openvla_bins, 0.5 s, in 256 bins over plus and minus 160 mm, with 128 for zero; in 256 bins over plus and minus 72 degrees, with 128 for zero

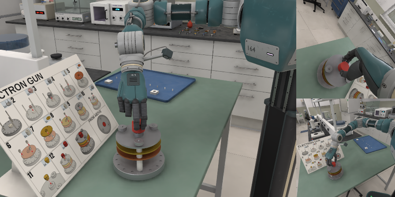R -24 65 781, 1 92 40, 7 40 -91, 28, tips 15 24 124, 24 66 125, 6 68 125, -10 42 56, -22 42 51. Base. Camera 523, -1 -91 -41

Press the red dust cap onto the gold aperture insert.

128 136 131 128 128 128 36 128 128 128 128 128 128 128 128 128 128 128 128 128 128 128 128 128 128
